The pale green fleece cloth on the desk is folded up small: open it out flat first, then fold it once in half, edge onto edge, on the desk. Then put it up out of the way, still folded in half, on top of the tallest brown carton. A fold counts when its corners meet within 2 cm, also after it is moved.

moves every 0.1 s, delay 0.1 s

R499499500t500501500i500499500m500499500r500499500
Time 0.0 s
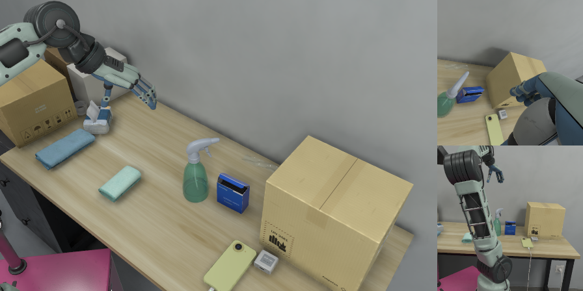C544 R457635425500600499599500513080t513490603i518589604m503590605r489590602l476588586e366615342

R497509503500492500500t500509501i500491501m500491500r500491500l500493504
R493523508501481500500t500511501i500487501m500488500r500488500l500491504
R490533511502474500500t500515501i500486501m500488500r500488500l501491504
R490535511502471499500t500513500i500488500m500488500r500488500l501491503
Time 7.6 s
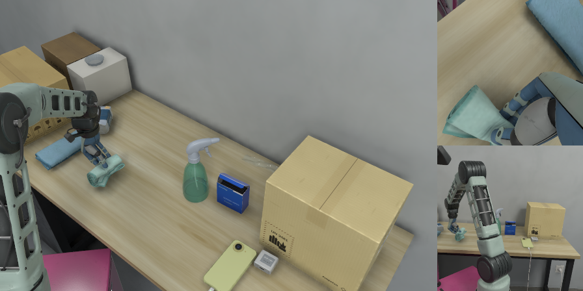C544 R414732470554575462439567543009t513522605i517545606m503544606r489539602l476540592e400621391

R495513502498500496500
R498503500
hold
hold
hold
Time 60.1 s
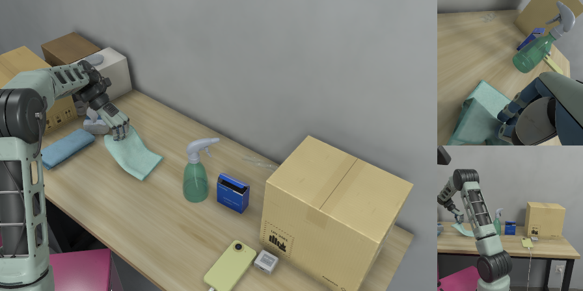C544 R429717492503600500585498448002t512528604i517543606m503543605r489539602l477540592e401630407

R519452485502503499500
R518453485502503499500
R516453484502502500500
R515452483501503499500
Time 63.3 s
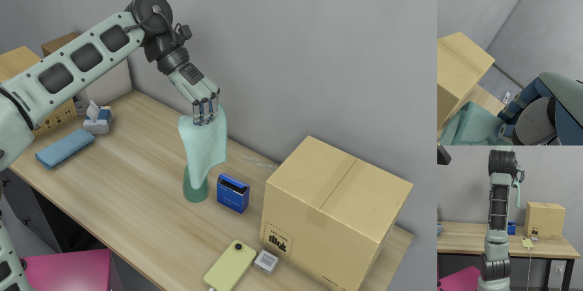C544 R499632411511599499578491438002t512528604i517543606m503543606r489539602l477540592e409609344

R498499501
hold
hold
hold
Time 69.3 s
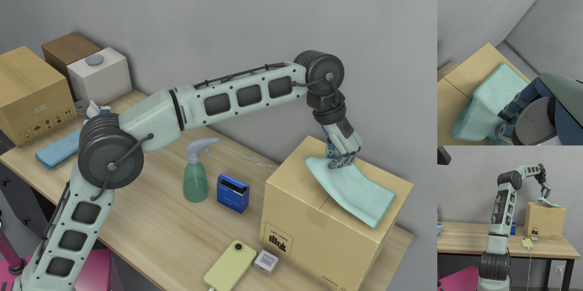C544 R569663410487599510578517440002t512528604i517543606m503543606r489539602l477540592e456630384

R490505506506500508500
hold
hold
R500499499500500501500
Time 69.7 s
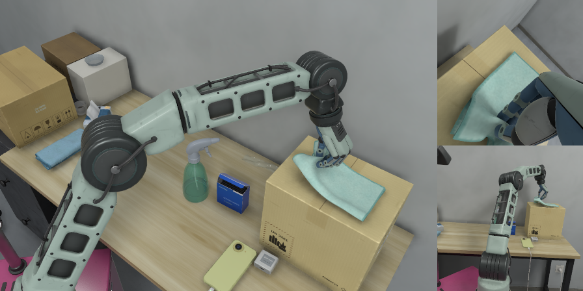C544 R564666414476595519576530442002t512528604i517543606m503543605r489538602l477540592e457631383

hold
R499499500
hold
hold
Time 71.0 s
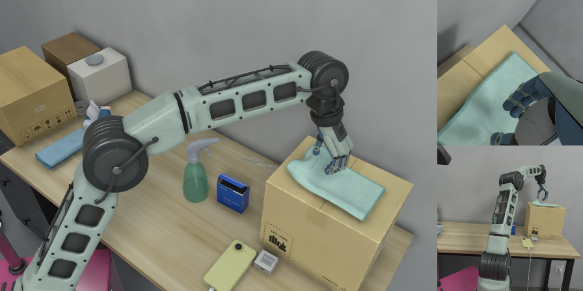C544 R565666414475595519576531442030t513518604i518561605m503560605r489560602l477562592e457631383

hold
hold
hold
R499497499
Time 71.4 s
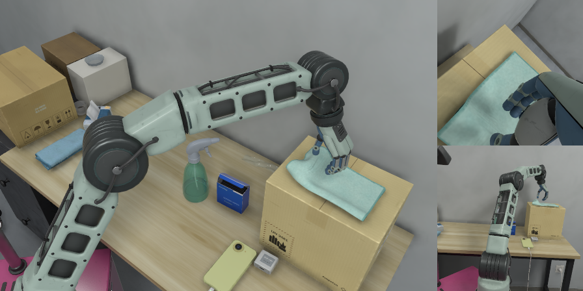C544 R565666414475595519576531442031t513517604i518561605m503560605r489561602l477563592e457631383

R497487500
R494477499500500499500
R487474496498500496500
R481476493495500493500
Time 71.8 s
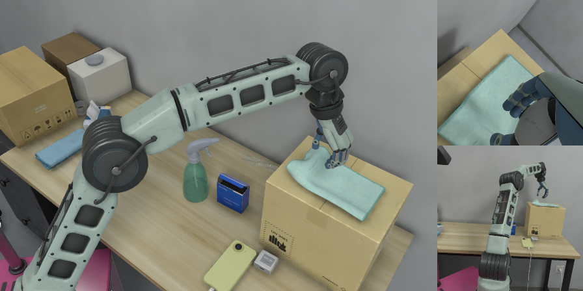C544 R563660413476595518576530442031t513517604i518561605m503560605r489561602l477563592e457631382

R474477491492500490500
R470478488491500488500
R466477486491500487500
R468479486491500488500
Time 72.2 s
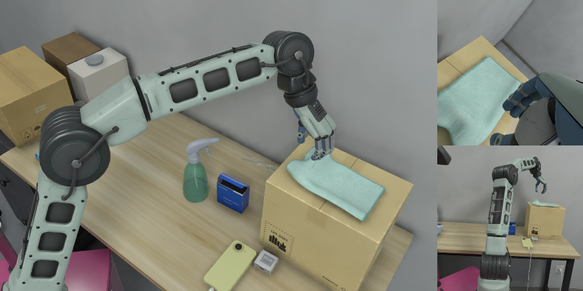C544 R552650409491599507579511440030t513517604i518561605m503560605r489561602l477563592e442622379

R481487492494500493500
R493495498
hold
hold
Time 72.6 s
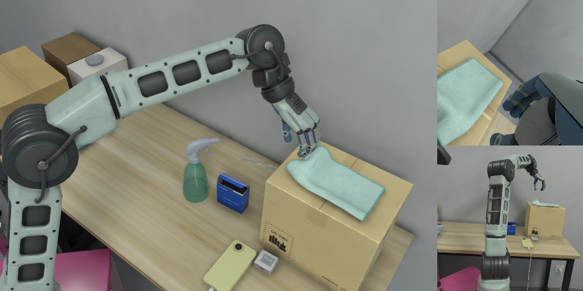C544 R546646406500600500580500440030t513517604i518561605m503560605r489561602l477563592e431617373

R510508509504500506500
R520518519509500511500
R525523523510500514500
R524521522511500514500
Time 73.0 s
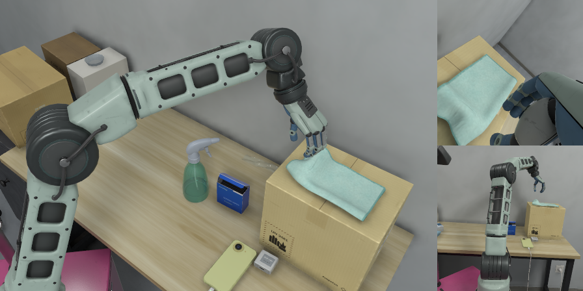C544 R551651411489599508579513440030t513517604i518561605m503560605r489561602l477563592e438620378

R524522522511500514500
R522521521510500513500
R516519516508500509500
R508517511505500506500
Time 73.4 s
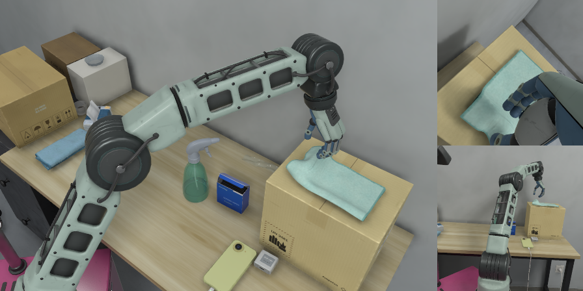C544 R561661421470593522574537444030t513517604i518561605m503560605r489561602l477563592e458632384

R501516506
R498515503501500501500
R495514502
R494514503e491497504
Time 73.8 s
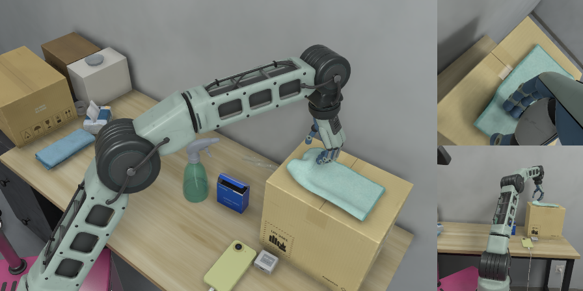C544 R562668424466591526572542445030t513517604i518561605m503560605r489561602l477563592e462635385

R492508505
R489502507
R490490506
R491480505
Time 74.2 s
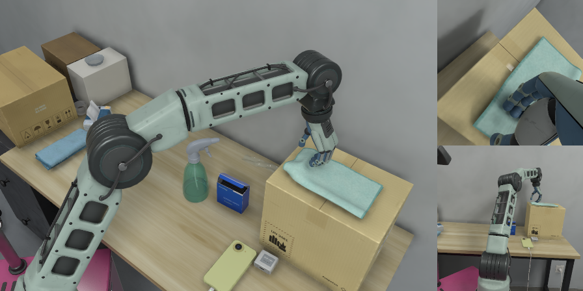C544 R558671426466591526572542445031t513517604i518561605m503560605r489561602l477563592e458633387

R491474500498500498500
R490473493497500495500
R487473482494500491500
R485474474491500488500
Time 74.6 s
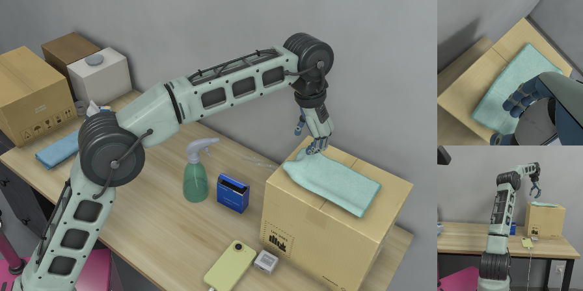C544 R555661425471593522574536444031t513517604i518561605m503560605r489561602l477563592e455631386

R484475471490500487500
R483476470489500486500
R483476469489500486500
R484477472490500487500
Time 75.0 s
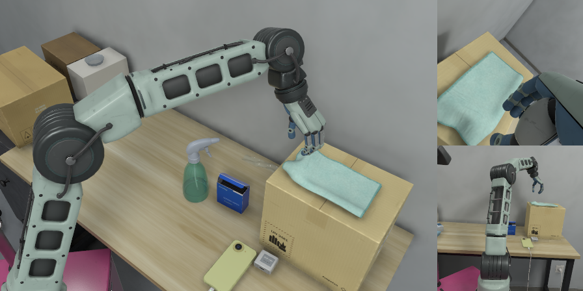C544 R549651412491599507579512440031t513517604i518561605m503560605r489561602l477563592e439622380

R490486483494500492500
R496494494
hold
hold
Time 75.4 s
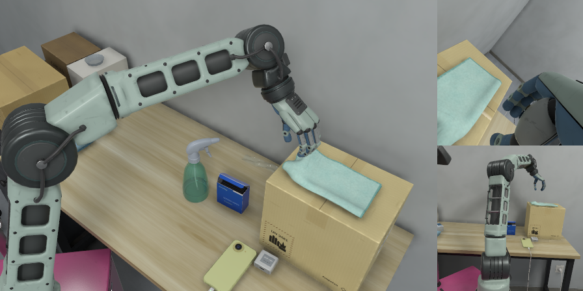C544 R546646406500600500580500440031t513517604i518561605m503560605r489561602l477563592e431617374

R514509500
R529519499
R535524498
R534523498
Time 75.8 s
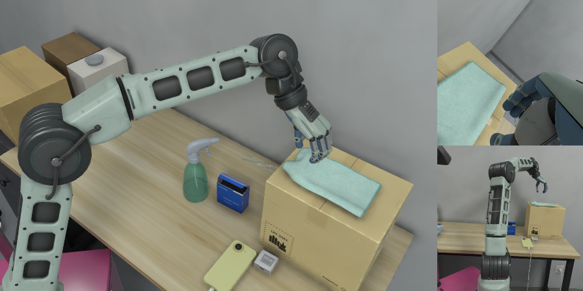C544 R554652405500600500580500440031t513517604i518561605m503560605r489561602l477563592e435619377

R535523499
R535524498
R530521498
R524519498
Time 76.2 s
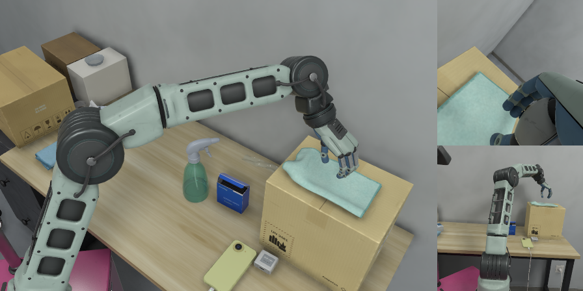C544 R570662405499600500580500440031t513517604i518561605m503560605r489561602l477563592e447626383

R515516498
R508513498
R504511498
R503511498
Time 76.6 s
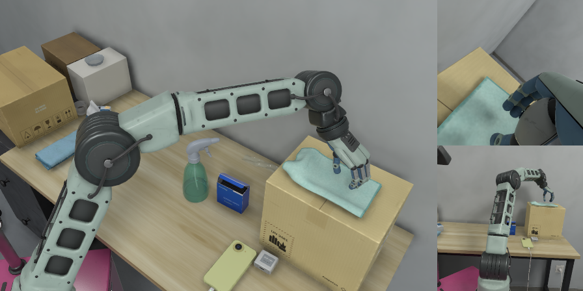C544 R576670404500600500580500440031t513517604i518561605m503560605r489561602l477563592e454630385

R502512497
R502511497
R500506498
hold
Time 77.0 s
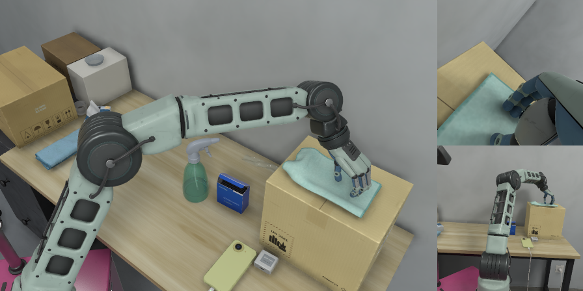C544 R577675403500600500580500440030t513517604i518561605m503560605r489561602l477563592e454631386

R499499500
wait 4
R500499499
hold
hold
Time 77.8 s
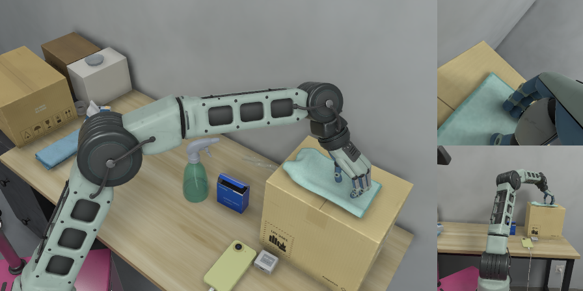C544 R578675403500600500580500440030t512517604i518561605m503560605r489561602l477563592e455631386

Rm501501500
hold
R500499499
R502500497
R505500496
R508500495i500500501
R509500494t500501501m499501501
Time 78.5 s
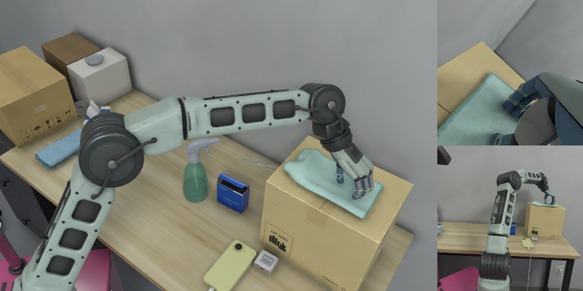C544 R579675402500600500580500440030t512517604i518560605m504560605r489561602l477563592e456631386

R509499493
R507499494
R503500497t500502500i501502500
hold
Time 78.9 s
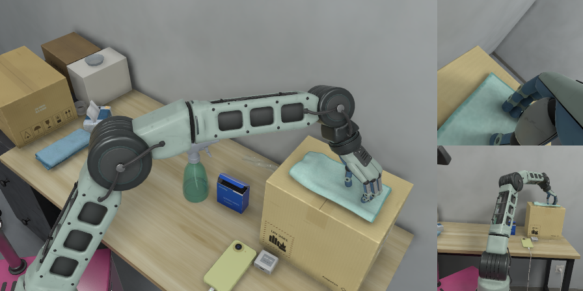C544 R583675400500600500580500440030t512517605i517559606m503560605r489561602l477563592e459633385

hold
Rm500502500
R499493500
R499481500t501501499i500502499
R497473500
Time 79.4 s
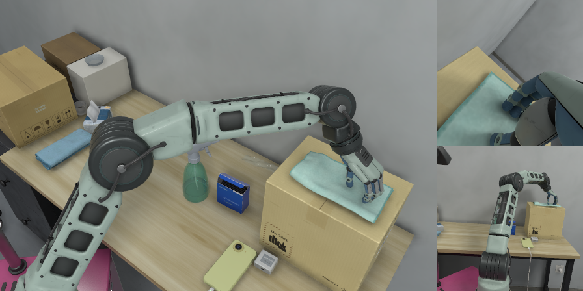C544 R583674400500600500580500440030t512518605i518561606m503561605r489561602l477563592e460633385

R493471500t500499500i499500500m500499500
R484472502
R472474504
R463476505i500499500
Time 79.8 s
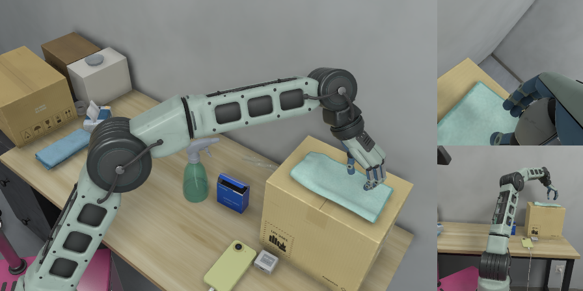C544 R580663400500600500580500440031t513518604i518562605m503561605r489561602l477563592e458632384

R459479505
R458480506
R457480507
R457480506
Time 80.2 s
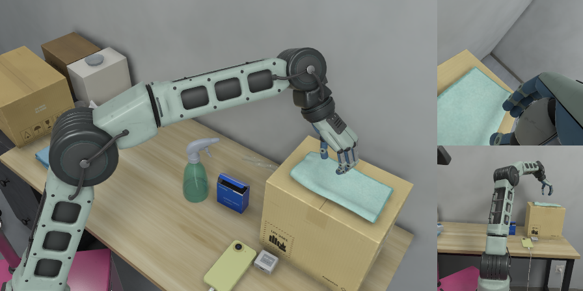C544 R564654403500600500580500440030t513518605i518561605m503561605r489561602l477563592e444623380

R457480506e468486487
R467484504
R483492502
hold
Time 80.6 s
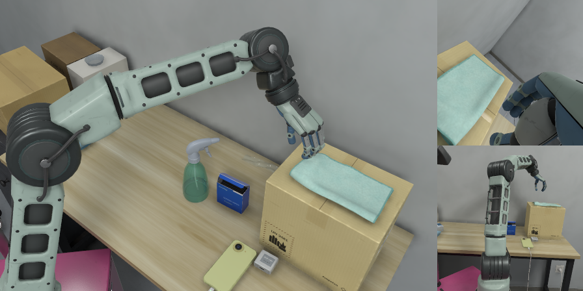C544 R547646406500600500580500440030t513518605i518561605m503561605r489561602l477563592e431617374

R499499500
hold
hold
R499499500
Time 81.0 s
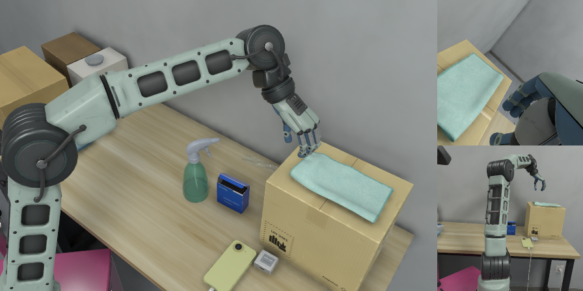C544 R546646405500600500580500440030t513518605i518561605m503561605r489561602l477563592e430617374

hold
hold
hold
hold
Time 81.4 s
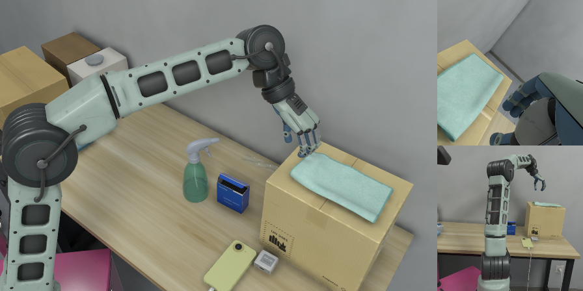C544 R546646406500600500580500440030t513518605i518561605m503561605r489561602l477563592e430617374

done
